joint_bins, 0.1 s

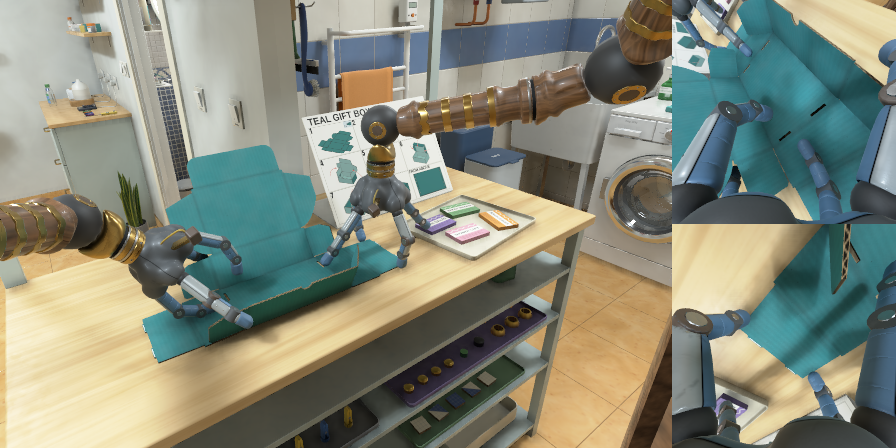R joints 57 43 -102 86 43 -79 41, 612 -238 877, 1 0 -100, 100 -3 1, 126, tips 0 -75 178, 146 0 158, 0 71 178, -143 0 161. L joints 56 46 -101 71 100 -57 1, 636 127 913, -2 -72 -69, -100 3 0, 195, tips 0 141 158, 35 0 179, -1 -122 173, -45 0 179. Torso joints 624. Base. Camera -68 329 1377, 75 -49 -44, -57 -82 -4

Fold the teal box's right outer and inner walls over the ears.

128 128 128 128 128 128 128 145 128 128 128 128 128 128 128 128 128 128 128 128 129 129 124 132 125 131 133 255 128 128 128 128 128 128 129 127 128 128 128 128 128 128 128 128
